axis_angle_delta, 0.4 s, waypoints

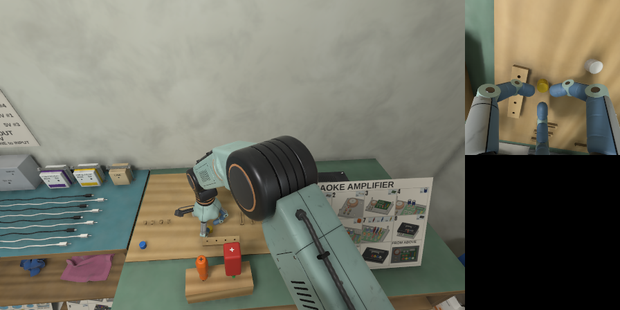R 499 284 42, -1 -1 -100, 98 -22 -1, 27, tips 0 -22 133, 19 11 132, -19 11 132. Base. Camera 55 209 762, 75 -1 -66, -2 -100 0

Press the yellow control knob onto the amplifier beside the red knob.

position: 0.0 0.0 -2.0; rotation: 0.37 -0.93 0.05 0.1; gripper: 2.7; thumb: 0.0 0.0 0.0; index: 0.0 0.0 0.0; middle: 0.0 -0.1 0.0
base: 0.0 0.0 0.0
